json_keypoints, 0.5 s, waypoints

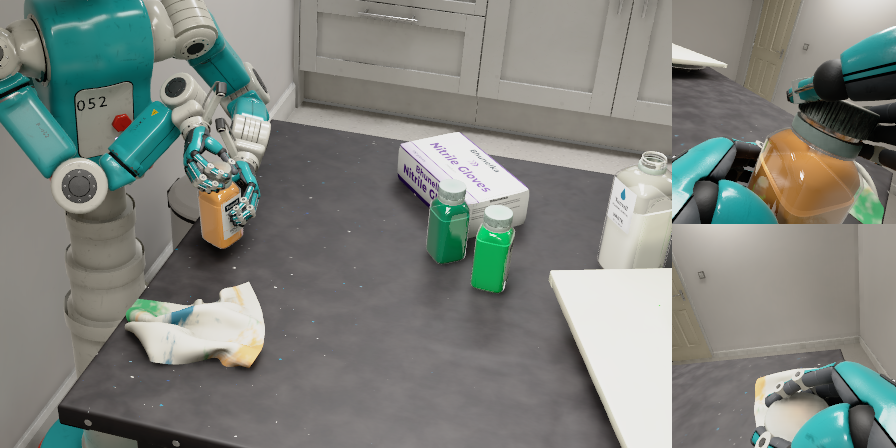R 306 106 148, 78 46 -43, 51 -86 1, 15, tips 11 19 80, 16 41 82, 1 46 83, -9 49 80, -18 51 72. L 290 100 88, 32 -89 -31, -94 -34 -1, 44, tips 13 -4 82, 12 -58 83, 2 -58 83, -10 -57 81, -19 -58 72. Camera 1472 -399 888, -72 43 -54, 49 87 3
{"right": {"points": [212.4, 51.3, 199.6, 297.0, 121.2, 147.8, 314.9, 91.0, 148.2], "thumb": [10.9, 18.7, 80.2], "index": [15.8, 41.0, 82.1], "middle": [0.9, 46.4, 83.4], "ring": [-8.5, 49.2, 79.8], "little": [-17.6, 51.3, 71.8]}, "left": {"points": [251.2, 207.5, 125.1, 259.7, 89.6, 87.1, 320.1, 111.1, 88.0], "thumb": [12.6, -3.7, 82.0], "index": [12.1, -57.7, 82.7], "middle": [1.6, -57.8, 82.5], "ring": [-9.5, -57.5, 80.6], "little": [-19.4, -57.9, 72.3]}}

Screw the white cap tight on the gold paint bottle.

{"right": {"points": [211.8, 51.7, 198.4, 295.7, 123.3, 147.4, 315.0, 90.7, 147.6], "thumb": [11.0, 15.9, 80.2], "index": [16.0, 43.3, 82.1], "middle": [0.8, 49.1, 83.6], "ring": [-8.8, 51.8, 80.2], "little": [-17.3, 53.8, 71.5]}, "left": {"points": [251.9, 206.8, 125.9, 266.9, 91.2, 88.2, 313.2, 107.6, 88.2], "thumb": [19.2, -46.7, 65.1], "index": [12.4, -34.7, 78.8], "middle": [2.8, -46.8, 80.6], "ring": [-8.5, -50.5, 79.6], "little": [-18.5, -56.2, 72.7]}}
